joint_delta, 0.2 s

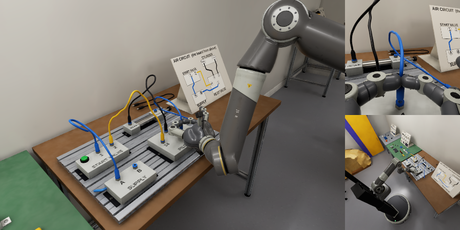R joints 12 65 24 112 80 -118 110, 706 -106 120, 74 -67 -7, -67 -74 0, 0, tips 0 -13 158, 30 95 176, 0 7 161, -30 95 176. Torso joints 780. Base. Camera 445 615 590, 33 -80 -50, -92 -38 -1

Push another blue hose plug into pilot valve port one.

R499501500500501500500500t500514491i500501500m500476483r500500500 B500500500
